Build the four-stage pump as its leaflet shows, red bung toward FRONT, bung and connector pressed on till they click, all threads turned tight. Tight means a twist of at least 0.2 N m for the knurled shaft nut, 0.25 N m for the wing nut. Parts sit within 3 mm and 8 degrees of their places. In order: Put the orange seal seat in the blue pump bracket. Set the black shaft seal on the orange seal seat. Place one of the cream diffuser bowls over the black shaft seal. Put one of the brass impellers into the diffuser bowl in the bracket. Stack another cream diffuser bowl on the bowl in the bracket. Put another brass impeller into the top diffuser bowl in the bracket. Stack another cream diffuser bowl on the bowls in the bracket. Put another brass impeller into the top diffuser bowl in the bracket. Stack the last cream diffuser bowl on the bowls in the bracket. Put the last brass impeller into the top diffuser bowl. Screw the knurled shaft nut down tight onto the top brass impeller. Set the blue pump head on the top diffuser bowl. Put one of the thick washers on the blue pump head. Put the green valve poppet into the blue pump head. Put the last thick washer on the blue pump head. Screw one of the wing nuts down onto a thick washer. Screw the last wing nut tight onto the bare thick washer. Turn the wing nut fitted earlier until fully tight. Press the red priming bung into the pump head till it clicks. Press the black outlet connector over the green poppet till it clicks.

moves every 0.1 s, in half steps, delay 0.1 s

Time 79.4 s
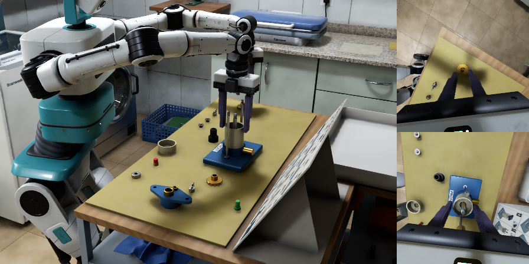C525 R529651580500600500588500453067e468576537 L546661683500600500598500521035e478594715

R500414500
R500406500e488462524
R498412496
R492432482498504500467
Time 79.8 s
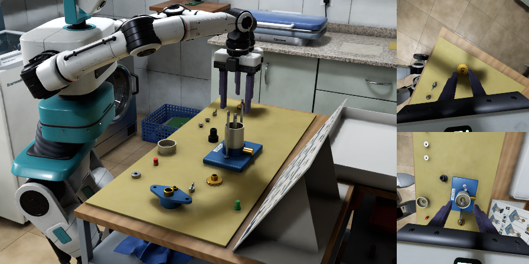C525 R529633580500600501588500453067e465569540 L546661683500600500598500521035e478594715

R483462460498512500500
R473484435500518500500
R466494415500520500500
R464504411500520502500
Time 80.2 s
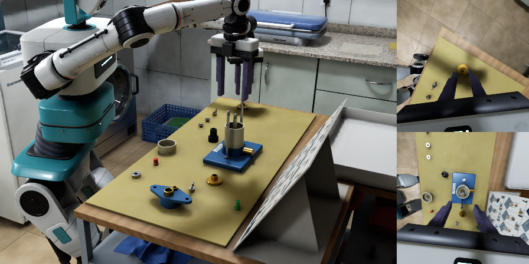C525 R526623571501600500584499446067e461563534 L546661683500600500598500521035e478594715

R467516423500518502500
R475538440500518502500e473502445
R481568452500520502500
R483588460500520502500
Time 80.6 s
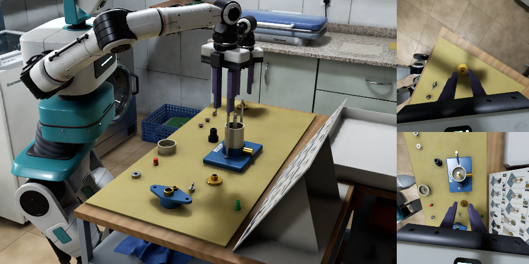C525 R518627554500600500576500434034e453562517 L546661683500600500598500521035e478594715

R483596462500520500500
R485596464500520500500
R485592466500518500500
R489578474500518500500
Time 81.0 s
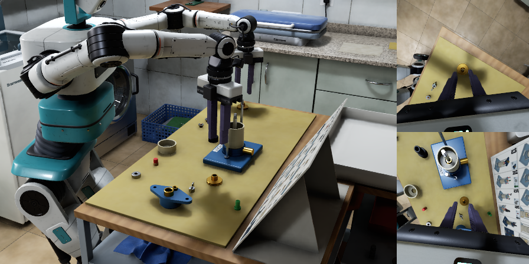C525 R515648545500600500564500423034e451569508 L546661683500600500598500521035e478594715

R494556484500520500500
R498534492500516500500e502522490
R498514498e500516492
hold
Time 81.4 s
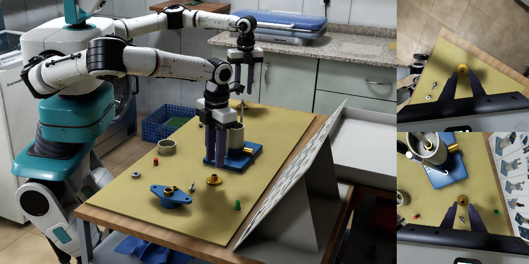C525 R513661541500600500553500415034e450575504 L546661683500600500598500521035e478594715

hold
hold
hold
R502512500
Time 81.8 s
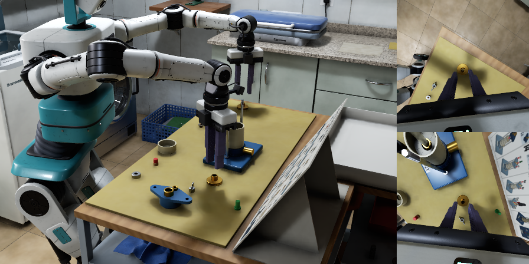C525 R513661541500600500553500415034e450576504 L546661683500600500598500521035e478594715

R502528502
R500540500
R500542500
R500534500
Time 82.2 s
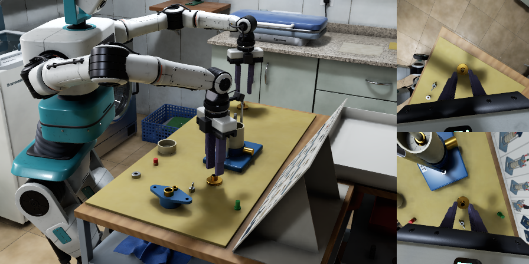C525 R513668541500600500553500415034e452578504 L546661683500600500598500521035e478594715

R500524500
R500514500
R500510500
hold
